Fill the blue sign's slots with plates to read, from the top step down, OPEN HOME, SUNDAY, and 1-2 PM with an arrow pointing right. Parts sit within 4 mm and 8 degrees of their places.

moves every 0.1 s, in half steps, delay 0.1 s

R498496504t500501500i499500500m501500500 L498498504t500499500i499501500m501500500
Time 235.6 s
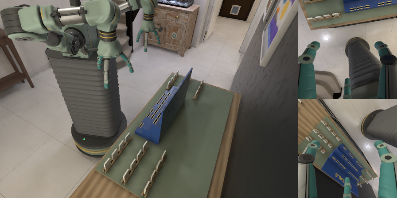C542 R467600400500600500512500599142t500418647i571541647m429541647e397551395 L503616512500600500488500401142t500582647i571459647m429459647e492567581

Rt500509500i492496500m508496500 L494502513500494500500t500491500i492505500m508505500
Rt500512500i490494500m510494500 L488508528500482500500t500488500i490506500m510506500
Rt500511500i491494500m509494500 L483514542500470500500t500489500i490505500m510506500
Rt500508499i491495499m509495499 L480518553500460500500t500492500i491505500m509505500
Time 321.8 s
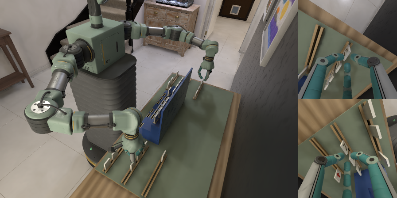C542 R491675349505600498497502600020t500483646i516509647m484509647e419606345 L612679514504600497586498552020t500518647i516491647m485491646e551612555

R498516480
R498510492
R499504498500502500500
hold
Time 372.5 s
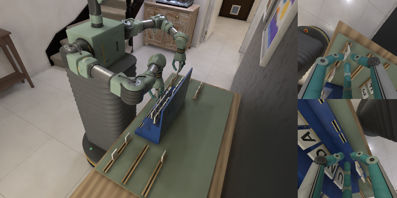C542 R517671444505600495494505600020t500482646i516509647m484509647e486610383 L567678540505600497585498552019t500518646i515491646m485491646e525608599

R426502376503502501500
R425502375
R425502375
R425502375
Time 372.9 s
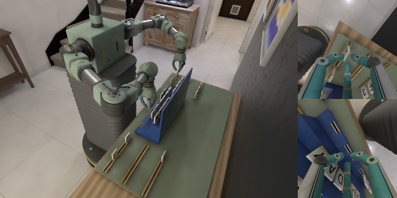C542 R506672424505600496495504600020t500482646i516509647m484509647e469610365 L567678540505600497585498552019t500518646i515491646m485491646e525608599

R425502375
R427502374500502500500
R427502374
R427502374
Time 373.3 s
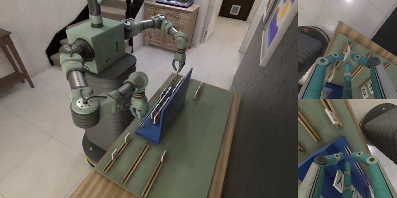C542 R494672404505600496495504600020t500482646i516509647m484509647e447608352 L567678540505600497585498552019t500518646i515491646m485491646e525608599

R427502374
R427502374500502500500
R427502374
R430504379
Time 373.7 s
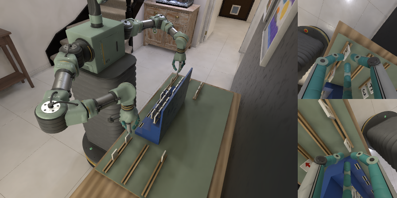C542 R483673383505600497496503600020t500482646i516509647m484509647e422607345 L566678540505600497585498552019t500518646i515491646m485491646e525608599

R434506388
R445510407e421488504
R455514426e439494506
R471514450500500500500e463496504
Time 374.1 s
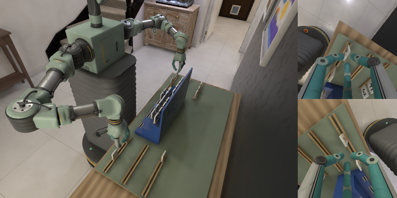C542 R473674365505600497497503600020t500482646i516509647m484509647e403605345 L566678540505600497585497552019t500518646i515491646m485491646e525608599

R481514469
R490512485
R494508494
R496504497
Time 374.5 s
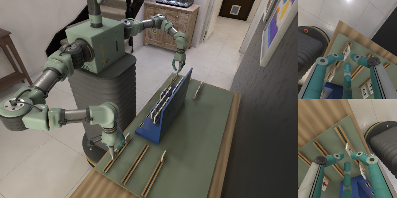C542 R469677358505600497497503600020t500482646i516509647m484509647e398605346 L566678539505600497585497552019t500518646i515491646m485491646e525608599

hold
hold
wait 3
R499498503
R500498504
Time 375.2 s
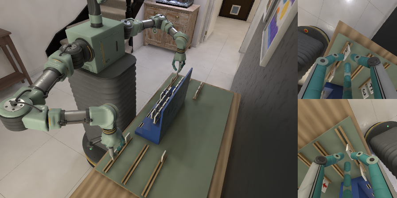C542 R469678357504600497497503600020t500482646i516509647m484509647e398605346 L566678539505600497585497552019t500518646i515491646m485491646e525608599

hold
hold
R498498501
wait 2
R498500501
R498504501
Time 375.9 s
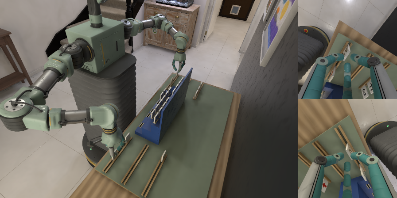C542 R469678358504600497497503600020t500482646i516509647m484509647e398605346 L566678540505600497585497552019t500518646i515491646m485491646e525608599

R496508502
R496512500
R496512500 L498498501
R497512499502502499500
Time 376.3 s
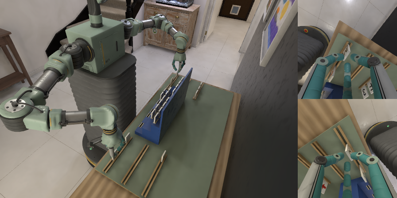C542 R469679358504600497497503600020t500482646i516509647m484509647e398606346 L566678540505600497585497552019t500518646i515491646m485491646e525608599

R498512501
R498514501
R498514501500500500500
R498514501
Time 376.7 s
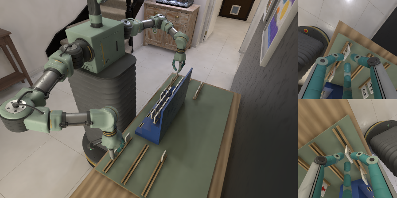C542 R468682358505600498498502600020t500482646i516509647m484509647e398607346 L566678540505600497585497552019t500518646i515491646m485491646e525608599

R498512501
R498508501
hold
hold
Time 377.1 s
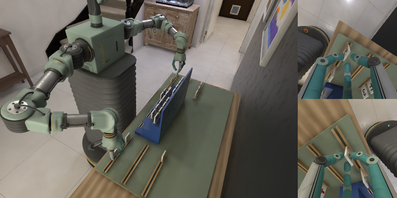C542 R468684358504600498498502600020t500482646i516509647m484509647e399607346 L566678540505600497585497552019t500518646i515491646m485491646e525608599

hold
Rt500503500i497498500m504498500
Rt500504500i496498500m505497500
Ri495497500m505497500
Rt500504501i495497500m505497500
Rt500504501i495497500m505497500
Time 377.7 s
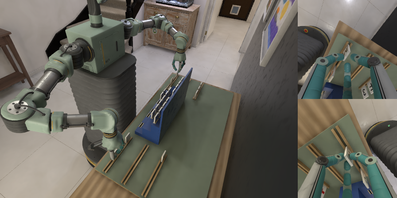C542 R469684358504600498497502600013t500485646i513507647m488507647e399608346 L566678540505600497585497552019t500518646i515491646m485491646e525608599

Rt500505500i499500499m502500499
Rt500506499i500500499
Rt500507499
Rt500504498i492495496m507496497
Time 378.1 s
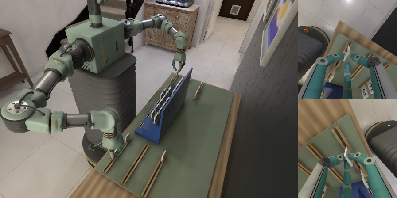C542 R469684358504600498497502600008t500489647i512507647m490505647e399608346 L566678540505600497585497552019t500518646i515491646m485491646e525608599

Rt500506496i485490492m513493494
Rt500510493i479487487m518490489
R498488501t500511493m516493491
R499474503i481489488m515495491
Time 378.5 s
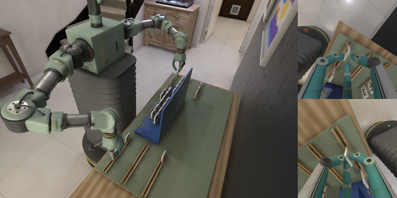C542 R468684358504600498497502600003t500491646i511506647m494502645e399608346 L566678540505600497585497552019t500518646i515491646m485491646e525608599

R500456509i482490490
R501446522i482490489m515496491
R504448550
R510460581
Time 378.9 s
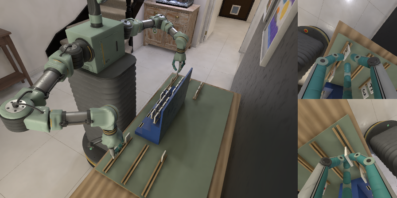C542 R469679359505600498497502600002t500492646i511506647m494502645e398606346 L566678540505600497585497552019t500518646i515491646m485491646e525608599

R520474608
R528486623
R537494630500500500500i482488489m515497492e609508495
R544496631
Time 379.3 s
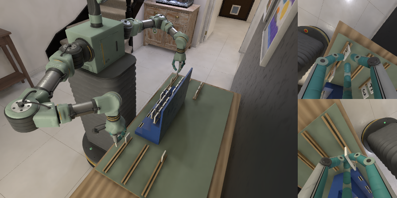C542 R471674374505600497497503600002t500492646i511506647m494502645e406606345 L566678540505600497585497552019t500518646i515491646m485491646e525608599

R552498629
R557498626i482488488m516498491
R562498623
R566496621t501510495
